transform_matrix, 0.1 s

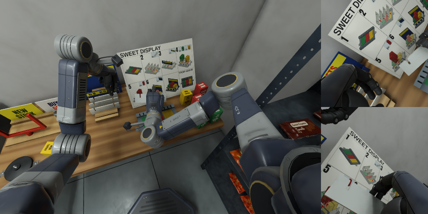R 557 -44 120, 76 -13 -64, 63 -11 77, 40, tips 14 19 125, 23 74 125, 6 75 125, -10 43 56, -22 42 51. L 550 127 202, -21 5 -98, -94 26 21, 14, tips 15 -32 124, 24 -61 126, 6 -61 126, -10 -40 67, -21 -39 60. Base. Camera 109 -12 615, 61 -10 -79, -16 -99 0
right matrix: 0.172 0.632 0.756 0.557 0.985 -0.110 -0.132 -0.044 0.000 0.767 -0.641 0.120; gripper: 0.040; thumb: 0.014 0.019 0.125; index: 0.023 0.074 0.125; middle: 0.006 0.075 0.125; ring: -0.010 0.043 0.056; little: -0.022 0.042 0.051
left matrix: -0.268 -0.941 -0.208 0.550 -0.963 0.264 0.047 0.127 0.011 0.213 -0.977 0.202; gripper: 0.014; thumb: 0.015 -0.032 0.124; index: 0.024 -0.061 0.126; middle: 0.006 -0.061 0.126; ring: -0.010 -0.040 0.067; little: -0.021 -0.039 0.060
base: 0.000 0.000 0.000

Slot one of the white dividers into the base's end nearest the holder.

right matrix: 0.172 0.632 0.756 0.557 0.985 -0.110 -0.131 -0.044 0.000 0.767 -0.641 0.120; gripper: 0.026; thumb: 0.015 0.032 0.123; index: 0.023 0.067 0.124; middle: 0.007 0.069 0.124; ring: -0.011 0.043 0.056
left matrix: -0.216 -0.917 -0.335 0.573 -0.976 0.208 0.061 0.075 0.013 0.340 -0.940 0.188; index: 0.024 -0.061 0.125; ring: -0.010 -0.040 0.066
